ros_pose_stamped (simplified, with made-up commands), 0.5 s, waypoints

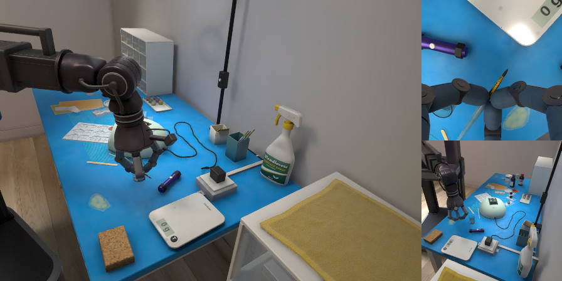R 539 346 757, 7 12 -99, -16 -98 -13, 3, tips 0 -12 133, 6 4 132, -7 6 132. Camera 941 -5 1170, -45 74 -50, 81 57 11
pose: {position: {x: 0.5392, y: 0.3464, z: 0.7566}, orientation: {x: -0.994, y: 0.082, z: -0.028, w: 0.065}}
gripper: {position: 0.0035}
thumb: {thumb_x: 0.0000, thumb_y: -0.0125, thumb_z: 0.1326}
index: {index_x: 0.0062, index_y: 0.0043, index_z: 0.1321}
middle: {middle_x: -0.0073, middle_y: 0.0055, middle_z: 0.1324}

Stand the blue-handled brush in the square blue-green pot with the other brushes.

pose: {position: {x: 0.5628, y: 0.4952, z: 0.7850}, orientation: {x: -0.954, y: -0.170, z: -0.147, w: 0.197}}
gripper: {position: 0.0000}
thumb: {thumb_x: 0.0000, thumb_y: -0.0096, thumb_z: 0.1312}
index: {index_x: 0.0042, index_y: 0.0023, index_z: 0.1308}
middle: {middle_x: -0.0048, middle_y: 0.0032, middle_z: 0.1301}
